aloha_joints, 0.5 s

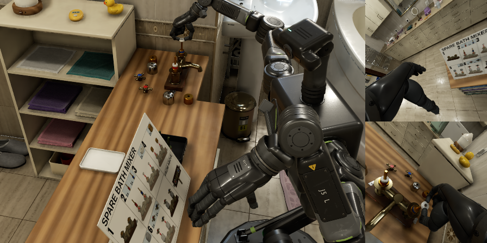R joints 92 107 -72 66 106 -69 -31, 293 -755 947, 0 0 -100, 98 -19 0, 8, tips 19 30 107, 19 62 108, 7 45 63, -10 43 56, -22 42 51. L joints 129 66 -60 93 89 -115 27, 406 392 1215, 0 0 -100, -100 0 0, 96, tips 15 12 123, 21 -106 124, 4 -106 125, -13 -107 122, -28 -104 102. Torso joints 196. Base. Camera 579 870 1838, -14 -76 -64, -99 16 2
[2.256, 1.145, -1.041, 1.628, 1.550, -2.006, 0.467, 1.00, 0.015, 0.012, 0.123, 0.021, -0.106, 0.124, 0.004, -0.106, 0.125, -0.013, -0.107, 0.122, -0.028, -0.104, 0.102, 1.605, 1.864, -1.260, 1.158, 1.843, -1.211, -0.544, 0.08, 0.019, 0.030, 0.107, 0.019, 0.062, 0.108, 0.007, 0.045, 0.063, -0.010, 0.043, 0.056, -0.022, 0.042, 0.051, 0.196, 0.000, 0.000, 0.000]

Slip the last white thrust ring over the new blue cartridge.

[2.256, 1.145, -1.041, 1.628, 1.550, -2.006, 0.467, 1.00, 0.015, 0.012, 0.123, 0.021, -0.106, 0.124, 0.004, -0.106, 0.125, -0.013, -0.107, 0.122, -0.028, -0.104, 0.102, 1.606, 1.872, -1.298, 1.168, 1.862, -1.179, -0.551, 0.00, 0.019, 0.041, 0.102, 0.021, 0.050, 0.101, 0.007, 0.045, 0.063, -0.010, 0.043, 0.055, -0.021, 0.042, 0.051, 0.196, 0.000, 0.000, 0.000]
